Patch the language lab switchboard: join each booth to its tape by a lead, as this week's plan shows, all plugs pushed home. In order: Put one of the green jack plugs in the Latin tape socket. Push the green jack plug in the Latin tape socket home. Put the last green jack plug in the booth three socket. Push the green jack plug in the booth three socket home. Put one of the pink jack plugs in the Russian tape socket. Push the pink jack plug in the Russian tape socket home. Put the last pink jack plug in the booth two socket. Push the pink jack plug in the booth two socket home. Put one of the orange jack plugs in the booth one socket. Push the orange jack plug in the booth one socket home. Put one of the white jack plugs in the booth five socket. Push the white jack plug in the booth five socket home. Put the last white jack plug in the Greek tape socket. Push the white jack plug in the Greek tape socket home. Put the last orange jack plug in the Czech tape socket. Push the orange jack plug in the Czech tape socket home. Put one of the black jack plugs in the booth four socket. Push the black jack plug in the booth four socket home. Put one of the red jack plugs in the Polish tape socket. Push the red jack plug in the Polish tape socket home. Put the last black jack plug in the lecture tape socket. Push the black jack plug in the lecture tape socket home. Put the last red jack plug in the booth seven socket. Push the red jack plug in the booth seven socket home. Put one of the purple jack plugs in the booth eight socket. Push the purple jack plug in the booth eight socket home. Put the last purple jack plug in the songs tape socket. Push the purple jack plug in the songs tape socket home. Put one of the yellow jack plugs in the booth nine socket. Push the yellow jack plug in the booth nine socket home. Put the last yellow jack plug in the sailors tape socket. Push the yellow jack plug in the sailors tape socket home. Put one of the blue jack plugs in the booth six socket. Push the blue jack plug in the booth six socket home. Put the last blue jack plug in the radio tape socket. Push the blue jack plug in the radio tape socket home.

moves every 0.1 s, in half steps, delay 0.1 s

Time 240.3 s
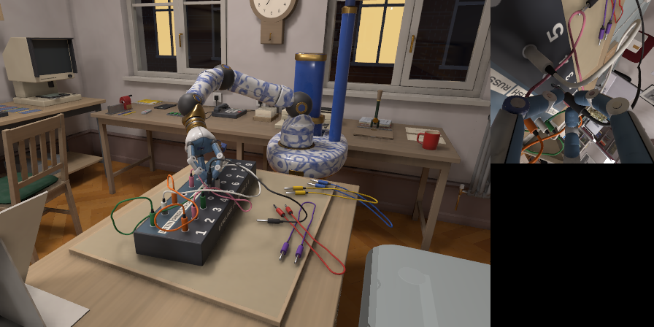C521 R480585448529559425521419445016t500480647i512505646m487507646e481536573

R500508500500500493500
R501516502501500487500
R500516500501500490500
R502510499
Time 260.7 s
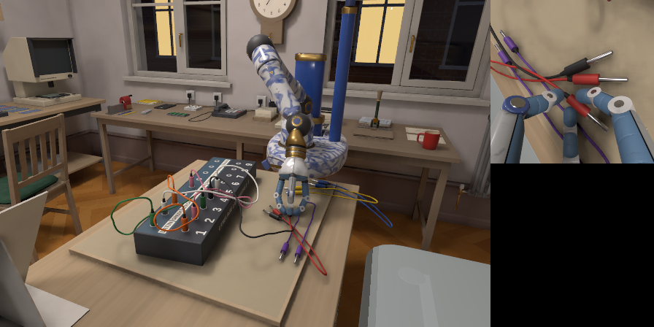C521 R536613449488583446517556581016t500479647i513504646m487504646e516510540

Ri492503498
Ri493504499
Ri494504499m507502498
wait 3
R499496498
R498486501500498500500
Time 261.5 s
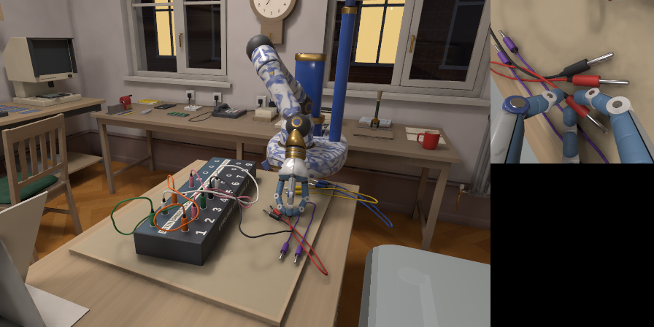C521 R536612449488583446517556581016t500479647i512505646m487505646e516510540

R493482519500486500500
R485484539500472500500i490497496
R477490552500462500500i488495495e471482560
R474498558502456499500i487495495e459492565
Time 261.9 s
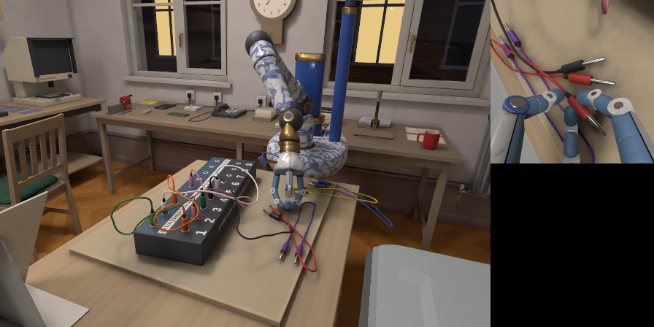C521 R534610454496583444505556583016t500479647i512507646m487505646e515506546

R474502563501454497500i487495494e439510571
R476502562499454498500i487495494m508501497e413540582
R479506555499458498500i488496495m509501497e401568583
R485512546499464498500e405588573
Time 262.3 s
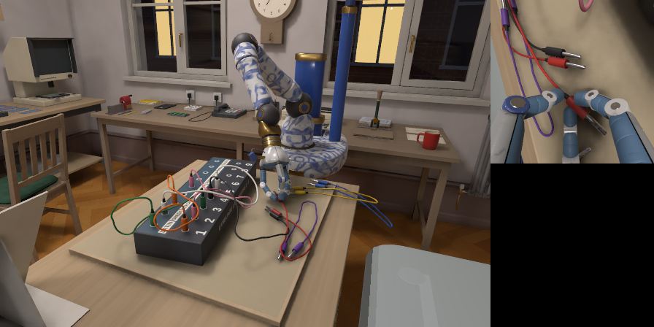C521 R528610469516583447475556579015t500479647i510505646m485505646e497512566

R492516527500478500500e439566543
R497516509
R503512501
hold
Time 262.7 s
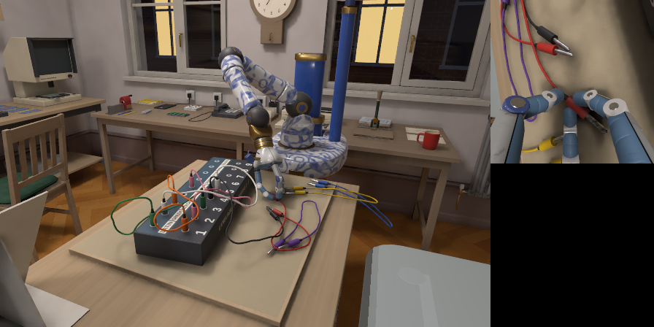C521 R527612472521583448467556576015t500479647i510504646m485505646e490520571

hold
hold
Rm509503498
hold
